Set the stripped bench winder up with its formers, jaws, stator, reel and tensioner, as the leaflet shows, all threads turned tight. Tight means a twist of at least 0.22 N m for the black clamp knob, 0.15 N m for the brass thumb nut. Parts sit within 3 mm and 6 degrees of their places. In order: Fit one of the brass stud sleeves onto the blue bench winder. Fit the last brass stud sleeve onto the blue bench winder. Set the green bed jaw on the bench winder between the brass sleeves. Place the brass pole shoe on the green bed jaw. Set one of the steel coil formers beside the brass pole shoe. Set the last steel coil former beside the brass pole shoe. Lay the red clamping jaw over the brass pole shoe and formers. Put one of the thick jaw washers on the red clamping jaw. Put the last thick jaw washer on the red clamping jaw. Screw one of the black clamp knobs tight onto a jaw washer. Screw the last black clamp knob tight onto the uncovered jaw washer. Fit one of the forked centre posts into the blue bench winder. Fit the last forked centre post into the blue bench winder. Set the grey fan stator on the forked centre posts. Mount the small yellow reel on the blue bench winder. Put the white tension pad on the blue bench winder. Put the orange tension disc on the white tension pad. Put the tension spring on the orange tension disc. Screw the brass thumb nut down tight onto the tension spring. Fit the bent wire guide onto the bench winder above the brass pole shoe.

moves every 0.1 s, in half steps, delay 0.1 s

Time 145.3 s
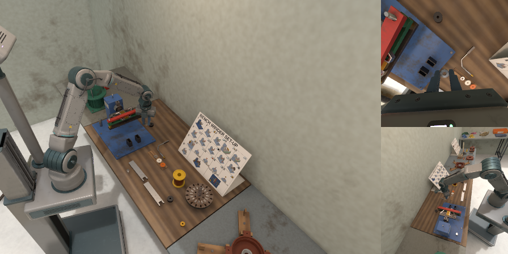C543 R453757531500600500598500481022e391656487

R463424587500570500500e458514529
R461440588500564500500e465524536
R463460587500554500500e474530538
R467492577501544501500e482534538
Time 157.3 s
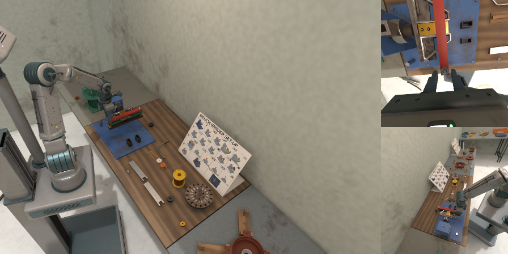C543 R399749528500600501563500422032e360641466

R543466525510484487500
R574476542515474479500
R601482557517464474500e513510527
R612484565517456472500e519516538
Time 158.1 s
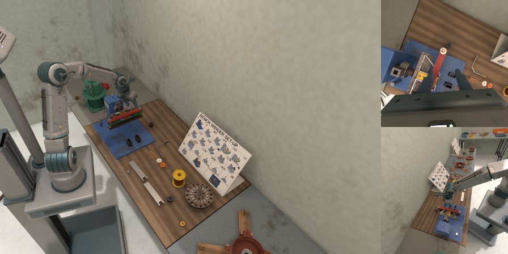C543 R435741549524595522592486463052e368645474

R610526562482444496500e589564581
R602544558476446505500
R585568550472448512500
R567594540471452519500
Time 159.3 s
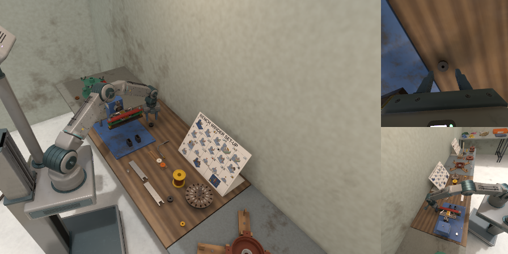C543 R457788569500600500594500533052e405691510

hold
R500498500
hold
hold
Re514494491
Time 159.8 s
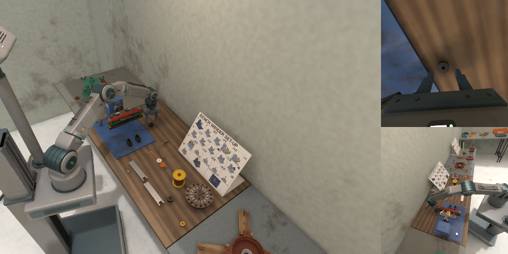C543 R457788569500600500595500533052e405691510

Re524492484
Re525492483
hold
hold
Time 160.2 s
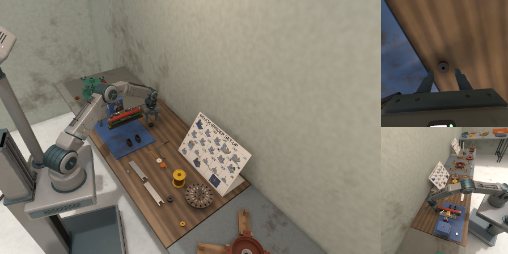C543 R457788569500600500595500533052e408690507

R500500500
hold
hold
R499514499
R496528499
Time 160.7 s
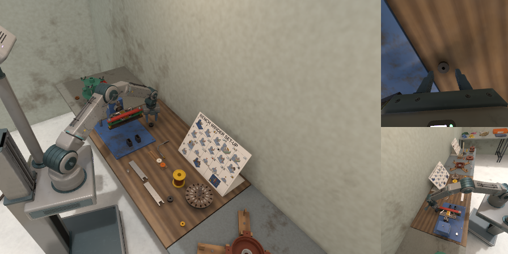C543 R457788569500600500595500533052e409690507

R496538499
R497538500
R499534499
R500526500
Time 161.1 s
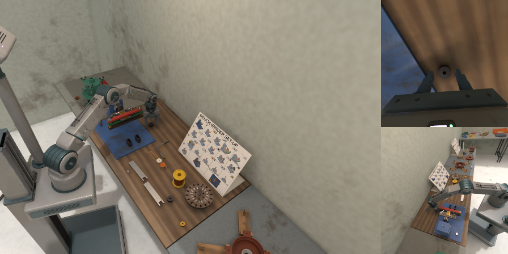C543 R456796569500600500594500533052e409693508

R500516500
R500508500
hold
hold
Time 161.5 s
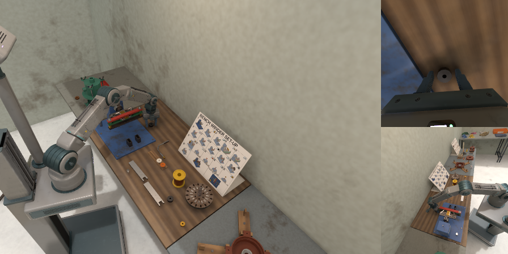C543 R456799569500600500595500533052e410695509

R500500500501500501460
R500500500501500501460
R501500499500502500467
hold
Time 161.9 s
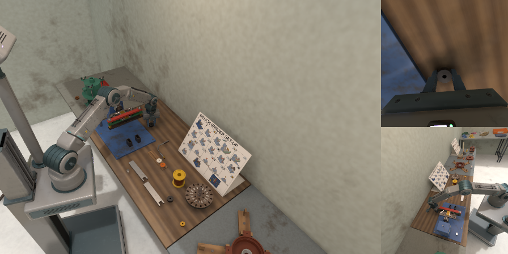C543 R457799569500600500595500533033e410695509

hold
hold
R500476500
R500448500
R499418499
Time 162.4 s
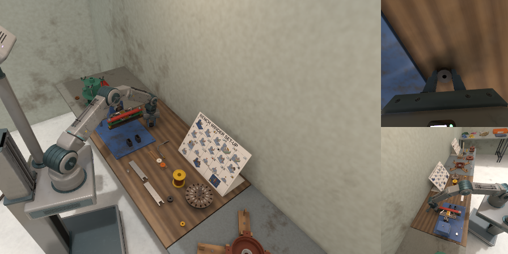C543 R457798569500600500595500532033e410694509

R499400499500498500500
R500386500500496500500
R500380500500492500500
R497380497500472500500
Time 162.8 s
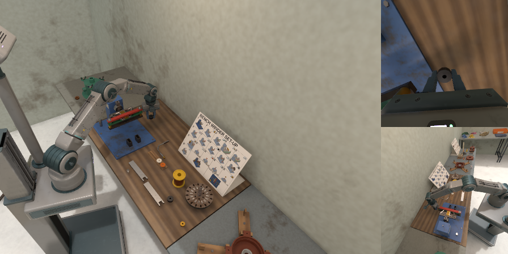C543 R456778569500600501594499533033e408683504

R494382494500450500500
R489390492500438500500
R480404489499438501500
R464432482500444500500
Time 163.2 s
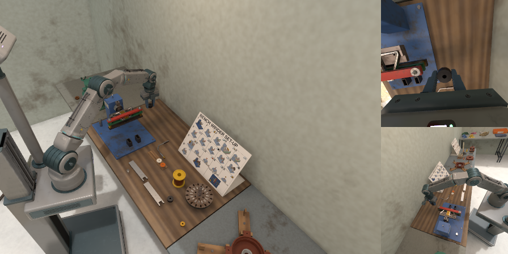C543 R455753568500600501580499561033e407673497

R452460475500450500500e467448468
R442492471500456500500
R445516474500464500500
R460524483500472500500
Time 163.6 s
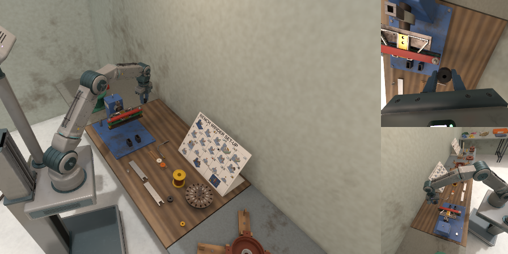C543 R446743563500600501551499586033e401662490

R474518492500480500500
R487510499
hold
hold
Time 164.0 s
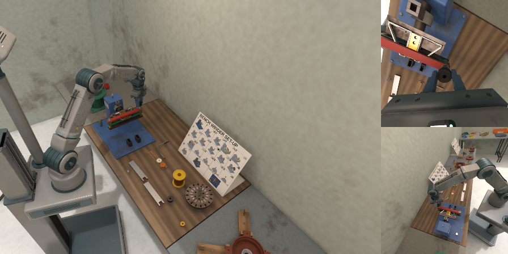C543 R439747560500600501538499593033e399659488

hold
R503506500499500501500
R504510501
R503512503
R500508500
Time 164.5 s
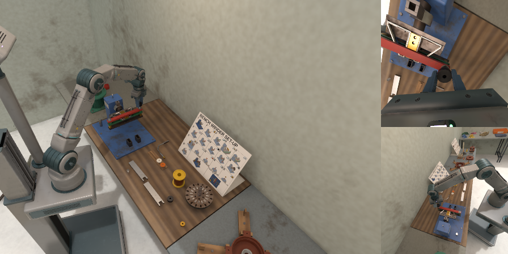C543 R440748561500600500538500593033e400660488

R499508499
R500510500
R500508500
hold
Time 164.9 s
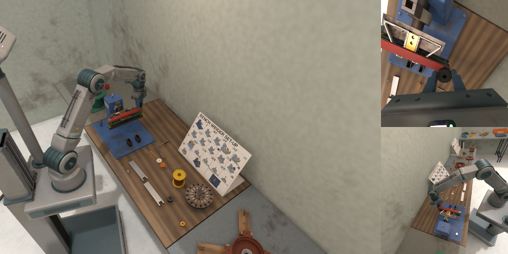C543 R440750561499600500538500593033e400661489

hold
hold
R500504500
R500508500499506499500
R500506500499544499500
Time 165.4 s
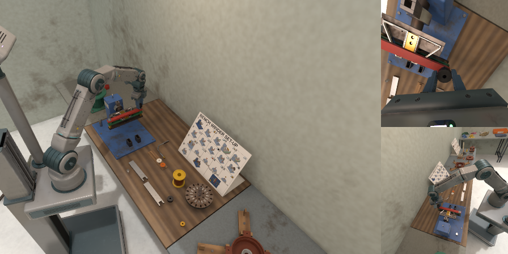C543 R440751561500600500538500593033e400661489

R503502500500584500500
R503502500500604500500
R503502500500608500500
R503502500500610500500e472506517
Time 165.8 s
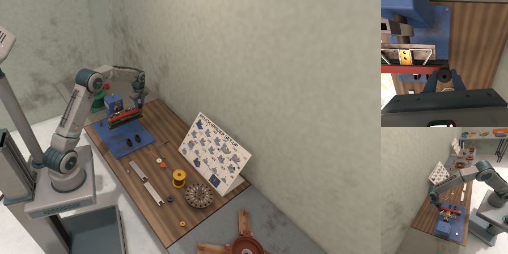C543 R440752561500600500577500563033e397661491

R503502500500610500500
R503502500500608500500
R503502500500608500500
R503502500499610499500
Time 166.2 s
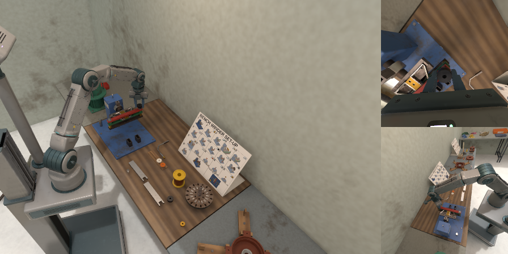C543 R439752561500600500598500480033e390662494

R503502500499610499500
R503502500500610500500e472512520
R503502500499610499500
R503502500499608499500
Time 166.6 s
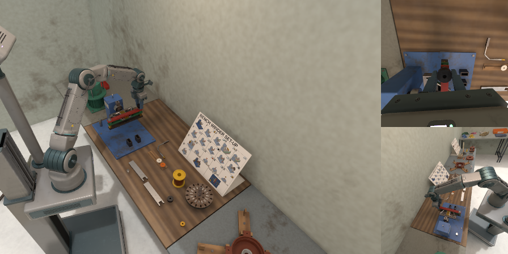C543 R439752561500600500554500416033e385664498

R503502500500608500500
R501502499500610500500
R501502499497610500500e473520522
R501502499497608500500
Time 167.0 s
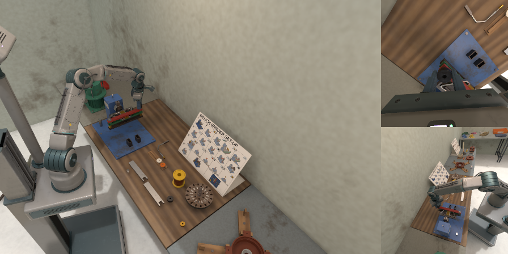C543 R439752561500600500487500401033e381666500

R501502499500608500500
R501502499500608500500
R501502499497608500500e479526521
R501502499499608501500
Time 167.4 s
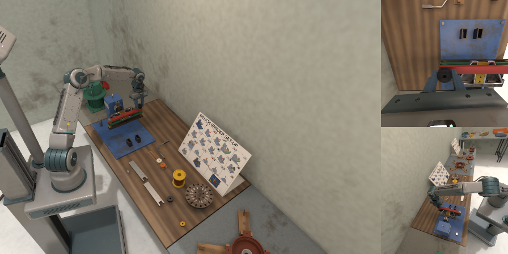C543 R439752561500600500420500440033e376670504

R501502499500608500500
R501504499500608500500
R501504499499608501500e482528521
R501504499499608501500
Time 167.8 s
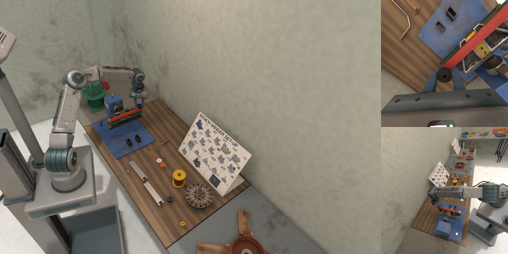C543 R439752561500600500401500514033e372674507

R501504499500600500500
R501504499500562500500
R501502499500524500500
hold
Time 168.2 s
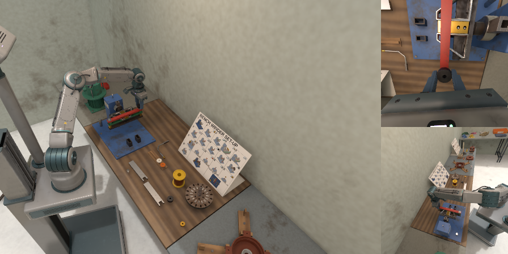C543 R439752561500600500431500572033e369678510

hold
R501504499500498500517
hold
R500502500
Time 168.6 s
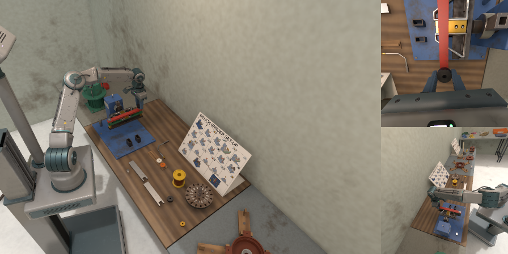C543 R439752561500600500432500573044e369678510

R500498500500500500500
R500498500500494500500
R500498500500456500500
R500498500500416500500e511484489
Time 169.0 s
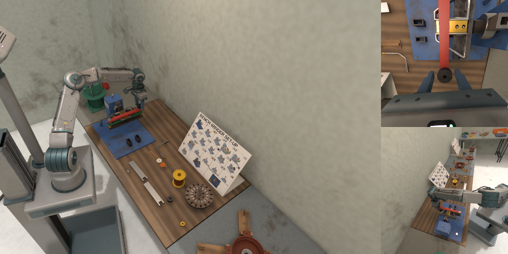C543 R440752561500600500431500572050e369678510

R501498499500398500500
R501498499500394500500
R500498500500394500500
R499498499501394501500e517482486
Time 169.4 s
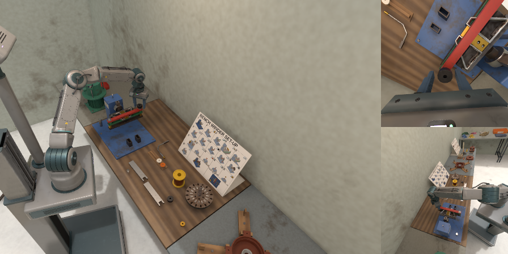C543 R440752561500600500401500512050e372674507

R500500500501394501500
R500500500500392500500
R500500500500392500500
R499498499500394500500
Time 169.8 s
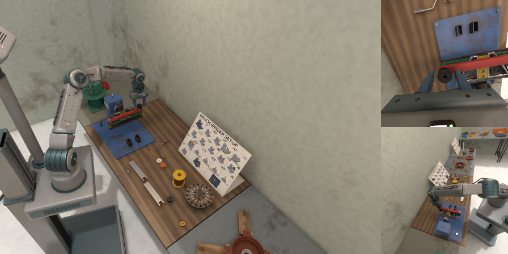C543 R440752561500600500421500438050e376670504

R501500499500394500500
R500500500500394500500e521488487
R500500500500394500500
R500498500500394500500
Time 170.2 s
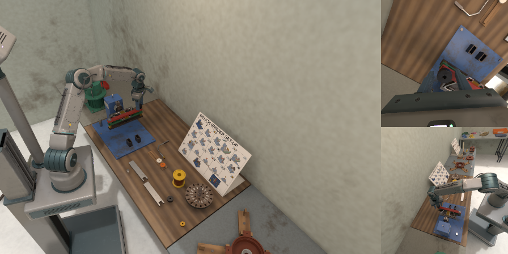C543 R440752561500600500488500401050e381667500

R501498499499394501500
R500500500499394501500
R500500500501394501500e520490488
R499500499501394501500
